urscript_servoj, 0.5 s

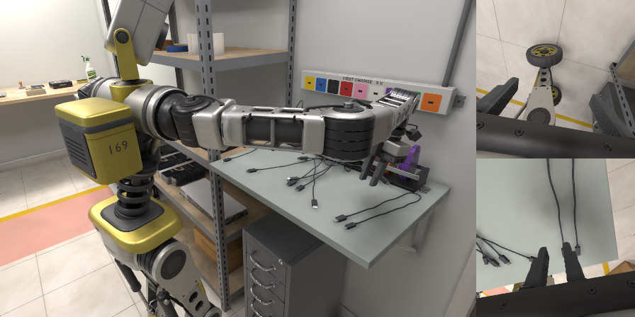R joints 101 78 -103 78 -79 96 22, 388 -500 1023, -14 15 -98, -38 -92 -9, 23. L joints 23 40 -109 45 -42 28 -134, 145 336 523, -23 -31 -92, 96 -24 -16, 110. Torso joints 469. Base. Camera -333 -665 1408, 68 59 -43, 64 -77 -3
servoj([1.7669, 1.3666, -1.7994, 1.3649, -1.3713, 1.6810, 0.3819]) # right
rq_move(202) # right
servoj([0.3996, 0.6968, -1.8939, 0.7851, -0.7302, 0.4812, -2.3394]) # left
rq_move(0) # left
set_torso([0.469])
set_base([0.000, 0.000, 0.0000])

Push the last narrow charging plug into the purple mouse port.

servoj([1.5739, 1.3361, -1.8920, 1.2621, -1.2633, 1.8385, 0.3502]) # right
servoj([0.3994, 0.6968, -1.8939, 0.7853, -0.7301, 0.4803, -2.3401]) # left
set_base([0.000, 0.000, 0.0001])
